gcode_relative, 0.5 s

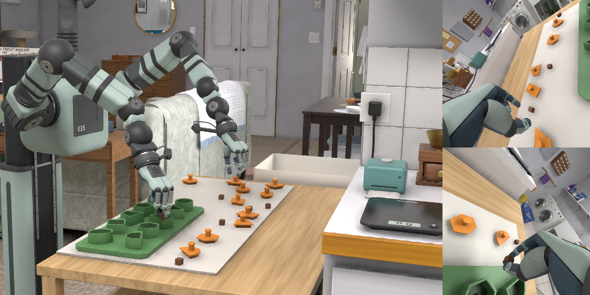R 597 -307 854, 0 0 -100, 89 -46 0, 4, tips 13 26 104, 14 48 105, 5 38 53, -8 35 48. L 590 92 879, 0 0 -100, -92 38 0, 16, tips 12 -20 104, 12 -59 105, 5 -37 62, -9 -34 55. Base. Camera 1435 -1622 1305, -45 87 -18, 89 46 2

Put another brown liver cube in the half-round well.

T1 G91 G1 X-36.0 Y-57.0 Z-28.6 A-0.1 B0.1 C-30.7 S0.0
T1 M100 (ring) 0.0 0.9 -0.8
T2 G91 G1 X0.0 Y0.0 Z0.0 A0.0 B0.0 C0.0 S16.1
